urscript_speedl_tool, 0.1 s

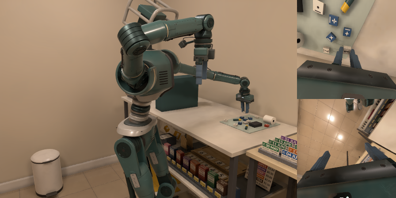R 205 164 962, 0 100 0, 36 0 93, 110. L 661 512 1650, 13 99 8, -57 1 82, 22. Base. Camera 562, 0 24 97, 100 2 0

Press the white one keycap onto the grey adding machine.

speedl(in_tool([0.000, 0.000, 0.000, 0.00, 0.00, 0.00]), a=5) # right
rq_move(0) # right
speedl(in_tool([0.005, 0.092, -0.247, -0.01, 0.07, -0.35]), a=5) # left
rq_move(227) # left
set_base([0.000, 0.000, 0.00])
